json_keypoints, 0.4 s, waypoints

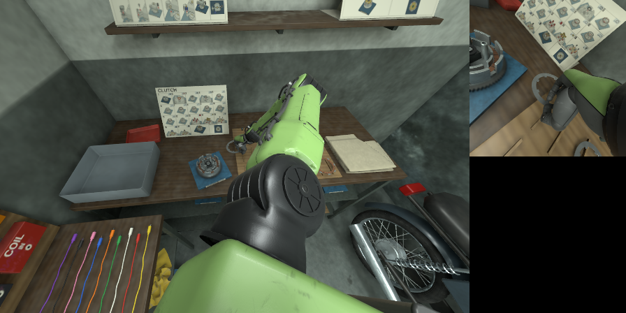R 287 -604 59, -4 8 -100, 81 -58 -8, 3, tips 18 34 106, 19 58 108, 7 45 64, -10 42 58. Base. Head -66 52. Camera 81 -69 745, 25 -56 -79, -91 -41 0
{"arm": {"points": [291.8, -614.2, 178.0, 277.3, -597.5, 59.5, 295.9, -610.7, 57.6], "thumb": [17.7, 33.6, 106.2], "index": [18.6, 58.2, 108.2], "middle": [6.6, 44.9, 64.2], "ring": [-9.8, 42.1, 57.7]}, "base": [0.0, 0.0, 0.000], "head": [-1.153, 0.909]}

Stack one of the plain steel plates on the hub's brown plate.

{"arm": {"points": [340.1, -591.3, 208.7, 322.1, -578.3, 90.3, 341.9, -581.8, 88.6], "thumb": [18.3, 36.7, 105.0], "index": [19.4, 53.9, 106.6], "middle": [6.6, 45.0, 64.2], "ring": [-9.8, 41.4, 58.4]}, "base": [-0.1, 0.0, 0.000]}
